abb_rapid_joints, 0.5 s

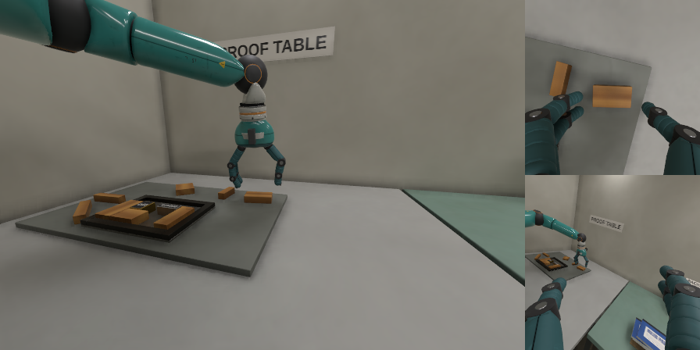R joints 17 62 35 131 116 -57 59, 355 -230 1268, 52 85 -7, 82 -47 33, 126, tips 0 -75 146, 12 74 147, -12 74 147. L joints 86 84 -84 94 -88 73 -20, 496 418 969, 16 8 -98, 64 -77 4, 82, tips 0 50 146, 12 -49 147, -12 -49 147. Torso joints 487. Base. Head 46 13. Camera 173 67 1096, 68 70 -23, 72 -70 0
T_ROB_R: MoveAbsJ [16.5,61.8,35.4,131.2,115.7,-57.4,58.8], vmax, fine, tool0;
T_ROB_R: g_MoveTo 126.1;
T_ROB_R: Set_thumb [0.0,-74.9,145.6];
T_ROB_R: Set_index [11.5,73.6,146.7];
T_ROB_R: Set_middle [-11.5,73.6,146.7];
T_ROB_L: MoveAbsJ [86.3,83.7,-84.4,94.4,-87.9,72.6,-20.1], vmax, fine, tool0;
T_ROB_L: g_MoveTo 82.3;
T_ROB_L: Set_thumb [0.0,50.4,145.7];
T_ROB_L: Set_index [11.5,-49.1,147.0];
T_ROB_L: Set_middle [-11.5,-48.9,146.9];
Set_torso [487.0];
Set_base [0.0,0.0,0.0];
Set_head [45.9,13.4];

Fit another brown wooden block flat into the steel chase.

T_ROB_R: MoveAbsJ [16.5,61.8,35.4,131.2,115.8,-57.4,58.8], vmax, fine, tool0;
T_ROB_L: MoveAbsJ [84.0,76.1,-84.6,80.0,-80.2,77.8,-29.3], vmax, fine, tool0;
T_ROB_L: g_MoveTo 82.4;
T_ROB_L: Set_thumb [0.0,50.7,145.7];
T_ROB_L: Set_index [11.5,-49.4,146.9];
T_ROB_L: Set_middle [-11.5,-49.2,146.9];
Set_base [0.1,0.1,0.0];
